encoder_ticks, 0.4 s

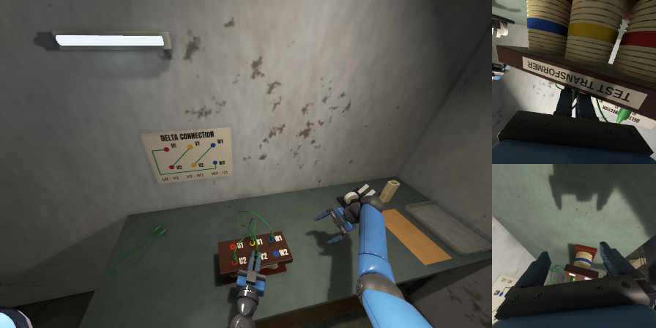R joints 20 42 58 36 -108 -134, 640 -286 150, 3 58 -81, -83 -44 -34, 94. L joints -45 -16 106 -87 -39 87, 484 11 156, 99 -11 -3, 11 99 0, 13. Torso joints 694. Base. Camera 119 10 839, 82 9 -56, 11 -99 0
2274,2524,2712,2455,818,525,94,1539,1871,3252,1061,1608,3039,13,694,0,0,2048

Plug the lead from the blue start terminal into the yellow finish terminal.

2274,2522,2714,2455,817,526,94,1537,1870,3258,1070,1606,3028,0,695,0,0,2048
